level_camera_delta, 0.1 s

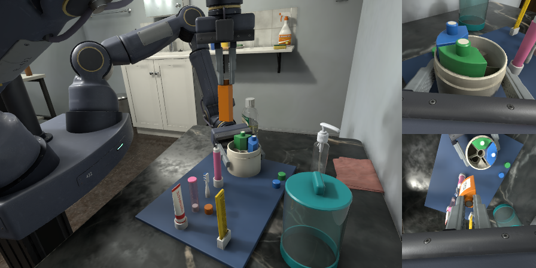R 47 102 513, -1 100 -1, 99 0 -11, 12. L 91 323 550, 25 26 -93, -96 0 -26, 89. Base. Camera 365, -3 41 91, 100 8 0

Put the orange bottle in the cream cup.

R513499533501448500495 L500500500500500500492 B500500500
